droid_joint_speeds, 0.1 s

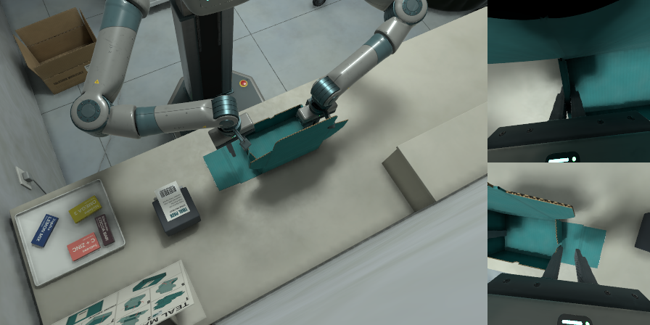R joints 71 42 -81 116 74 -83 72, 547 -146 962, 7 16 -98, 2 -99 -16, 30. L joints 79 33 -105 107 74 -73 79, 543 143 867, 0 0 -100, 2 -100 0, 9. Torso joints 801. Base. Camera 971 -382 2084, -31 19 -93, 42 91 5

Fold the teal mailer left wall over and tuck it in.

[-0.25, 0.25, 0.19, -0.15, 0.35, 0.47, -0.44, 1.00, 0.01, 0.38, -0.03, 0.08, 0.03, 0.19, -0.30, 0.94, 0.002, 0.000, 0.000, 0.00]
